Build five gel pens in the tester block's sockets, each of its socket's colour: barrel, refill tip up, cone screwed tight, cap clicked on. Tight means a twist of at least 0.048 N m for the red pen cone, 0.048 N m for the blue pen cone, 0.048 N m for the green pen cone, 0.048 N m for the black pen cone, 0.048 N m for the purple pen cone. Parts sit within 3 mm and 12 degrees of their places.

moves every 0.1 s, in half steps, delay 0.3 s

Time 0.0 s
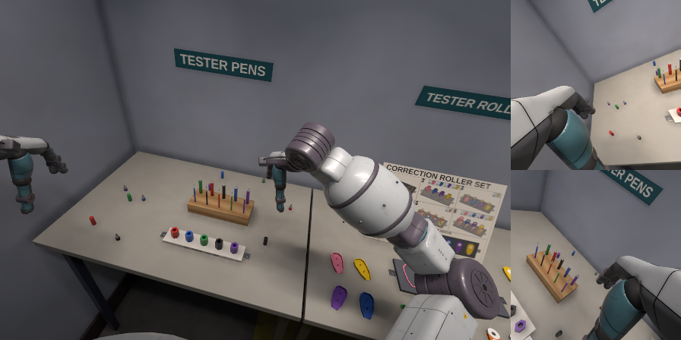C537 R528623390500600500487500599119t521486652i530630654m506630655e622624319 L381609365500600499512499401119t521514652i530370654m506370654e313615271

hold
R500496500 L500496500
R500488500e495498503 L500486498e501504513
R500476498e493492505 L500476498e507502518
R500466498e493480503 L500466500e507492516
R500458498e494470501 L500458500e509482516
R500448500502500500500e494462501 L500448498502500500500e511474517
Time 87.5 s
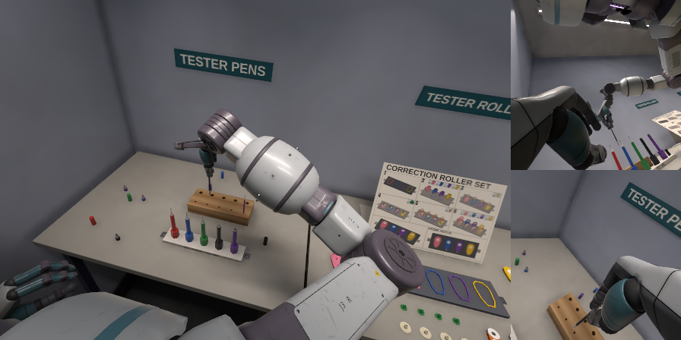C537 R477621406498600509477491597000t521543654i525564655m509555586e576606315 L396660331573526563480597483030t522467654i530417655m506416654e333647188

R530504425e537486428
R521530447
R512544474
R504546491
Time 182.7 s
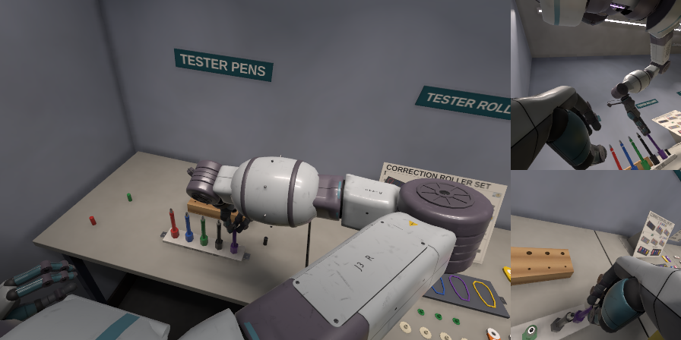C537 R498654378491599494583511554007t521544653i534572655m509571655e579570316 L396660331573526563480597483030t522467654i530417655m506416654e333647188

hold
Rt500501500i500499500
R500498500500482500500
R502496500500458500500e519490465
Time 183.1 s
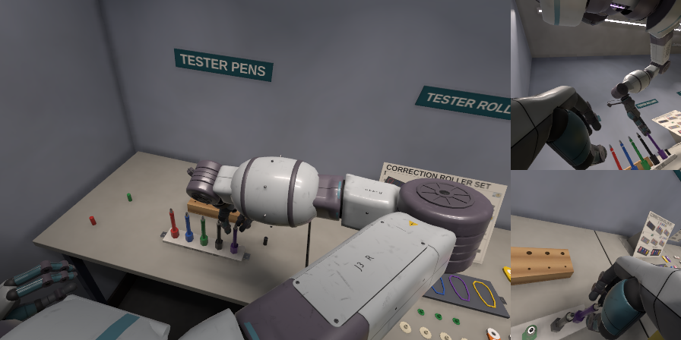C537 R499653378491599494583511554024t521536653i533580655m509580654e579570316 L396660331573526563480597483030t522467654i530417655m506416654e333647188

R502496498500430500500
R503494496500410502500e545492413
R503494496502404502500
R502492498502408502500e536496416
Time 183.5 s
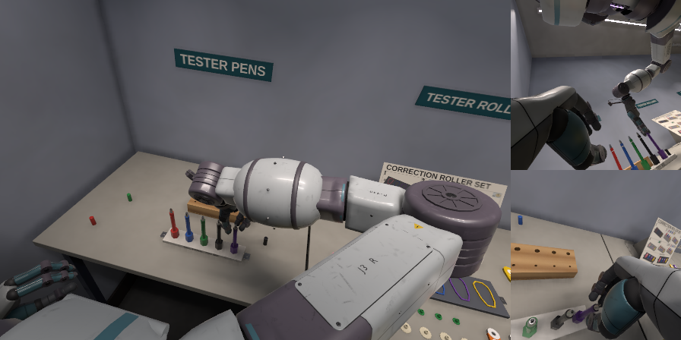C537 R499653378493599491569511571022t522537653i533579655m509580654e583569309 L396660331573526563480597483030t522467654i530417655m506416654e333647188

R502496498502412502500e527494428
R502494502502418502500
R502494502500424502500
R502496500499428504500e505482477
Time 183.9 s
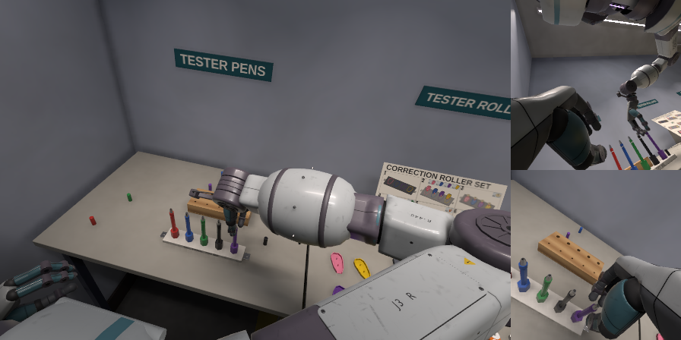C537 R499652377500599488507511599022t521537653i533579655m509580654e591567292 L396660331573526563480597483030t522467654i530417655m506416654e333647188

R504498501499432504500
R504496503500434502500
R502498500500434502500e496494507
R500498502500434502500e494490517
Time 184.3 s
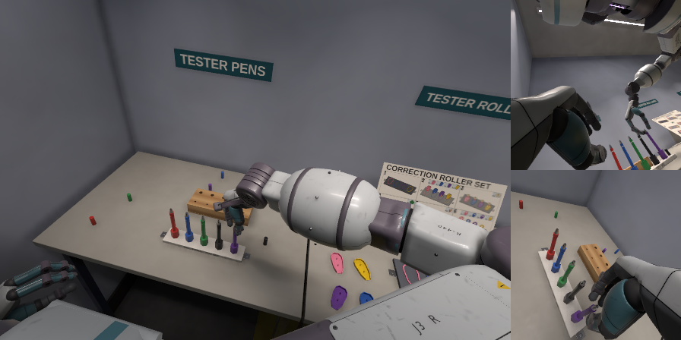C537 R499651377506599490453511587022t521537653i533579655m509580654e592564287 L396659331573526563480597483030t522467654i530417655m506416654e333647189

R500498502500436502500
R500500500498436502500e490506531
R500496502498432502500
R500500502498424500500
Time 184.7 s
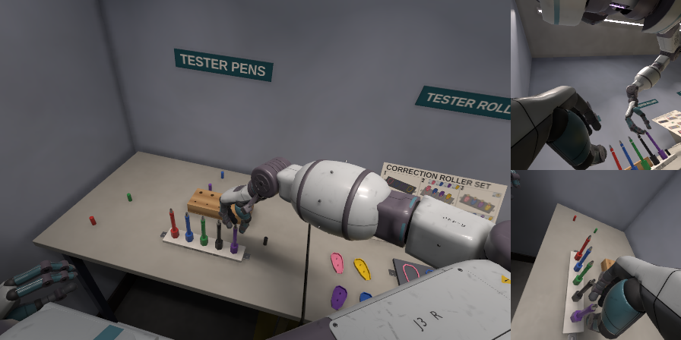C537 R500651378509599495417511554022t521537653i533579655m509580654e591564290 L396660331573526563480597483030t522467654i530417655m506416654e333647188

R500506500498414500500e474516564
R500502502498406500500
R498502502498396500500e458508585
R498502502496388499500
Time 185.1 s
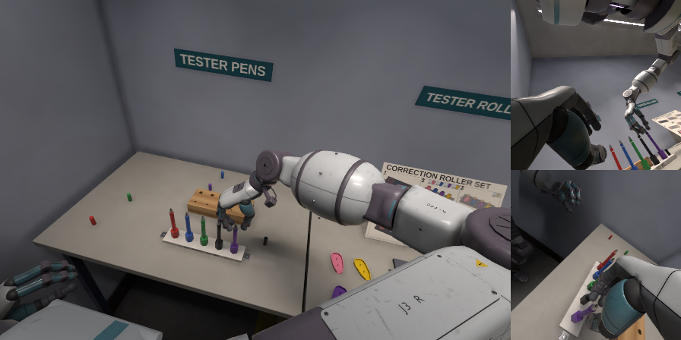C537 R500651378511599500401511503022t521537653i533579655m509580654e588566299 L396660331573526563480597483030t522467654i530417655m506416654e333647188

R498504502496388497500e447500587
R498506502498388498500e444494582
R498504502498386498500
R498506502498386498500e452492562
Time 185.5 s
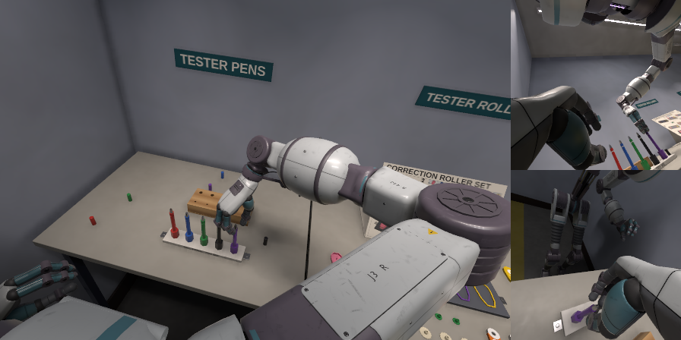C537 R500651379506599508429510431022t521537653i533579655m509580654e579568316 L396660331573526563480597483030t522467654i530417655m506416654e333647188

R498506500499388496500
R498504500501400496500t500503500i500496500m500497500e466486538
R498504500501422496500t500504500i500495500m500495500
R500502500500452498500t500504500i500494500
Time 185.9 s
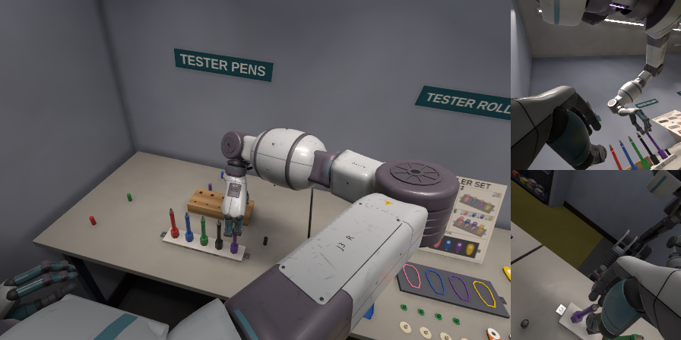C537 R499653379498599510505510401022t521537653i533579655m509580654e569567329 L396660331573526563480597483030t522467654i530417655m506416654e333647188

R500502500500480498500t500504500i500494500m500495500
Rt500504500i500494500m500495500
Rt500504500i500494500m500495500
Rt500504500i500494500m500495500
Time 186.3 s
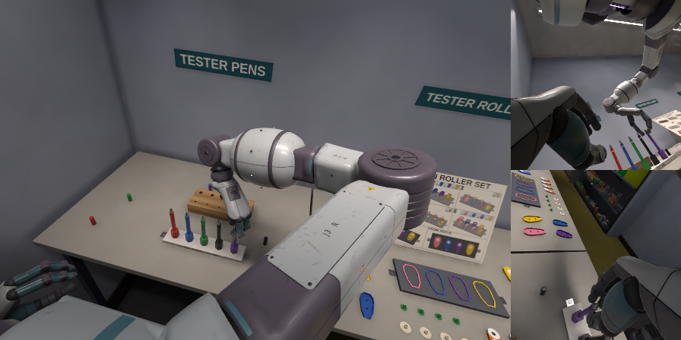C537 R499654379493599508552511415013t522541653i533574655m509575654e567566331 L396660331573526563480597483030t522467654i530417655m506416654e333647188

R500500500500512500500t499500500i500498500m500499500
R500500500500534500500t500506498i499497498m500498498e503502496
R502502500500564500500t501512496i498495497m500495497
R502502500500592500500t502517494i498493496m499493496e524510474
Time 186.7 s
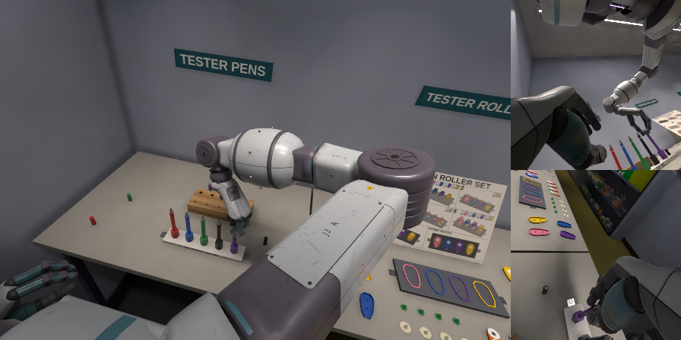C537 R499653379494599509552511415005t522544654i534568656m509570655e567566331 L396660331573526563480597483030t522467654i530417655m506416654e333647188

R502502500500608500500t502515495
R502500500500612500500i499493498m499492496e541512451
R504500499500614502500m500491496e548508438
R504502499502614502500
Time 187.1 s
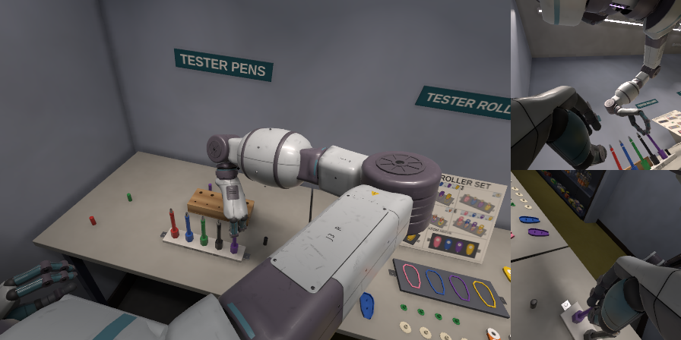C537 R499653379501599511500511401002t521546652i533567654m509571654e571568327 L396660331573526563480597483030t522467654i530417655m506416654e333647188

R502502498502612502500e552504419
R502502498502612502500
R502502498502608502500e544492415
R502502498502600502500
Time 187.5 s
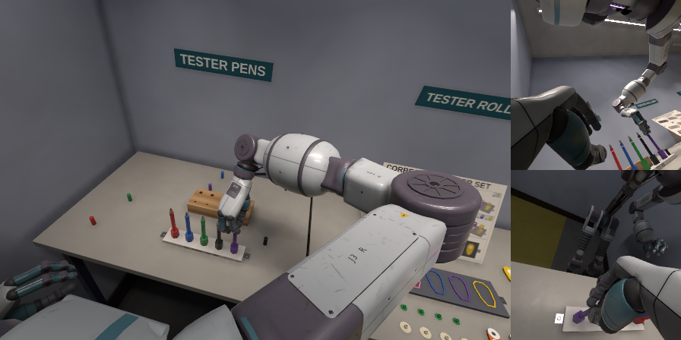C537 R500653379509599506425511435001t522546652i534566654m509571654e581569313 L396660331573526563480597483030t522467654i530417655m506416654e333647188

R502500498502592500500e531486429
R500500498502580500500
R500502500504570501500e515480456
R500500500504568501500
